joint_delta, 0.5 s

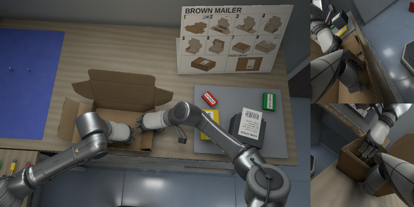R joints 56 39 -85 63 -47 43 90, 610 -81 877, -1 11 -99, -3 99 11, 27, tips 15 29 132, 25 75 134, 7 69 133, -11 79 131. L joints 35 24 -49 100 49 -78 -20, 558 41 891, 0 23 -97, -16 96 23, 48, tips 13 -18 134, 24 -81 135, 7 -84 135, -11 -85 131. Torso joints 873. Base. Camera 378 -117 1882, 33 2 -94, 6 -100 0

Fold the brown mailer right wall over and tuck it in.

R497504504509503492501490t500500500i500499501m500499500r500499500 L499498492491493497501506t500500500i502488502m500499500r500500500 B500500500
